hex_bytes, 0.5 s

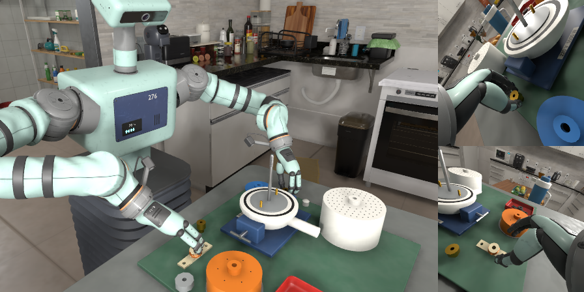R -65 421 507, 31 88 36, 77 0 -64, 53, tips 13 6 104, 20 72 106, 6 72 105. L 186 458 753, 0 100 0, -49 0 87, 13, tips 13 -25 104, 20 -52 105, 5 -50 105. Base. Camera 491, 0 40 92, 100 0 0

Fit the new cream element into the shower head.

8098019708008008008268008708018007B3800800795801800800800800800800FE4800800800800800800800800800800800800
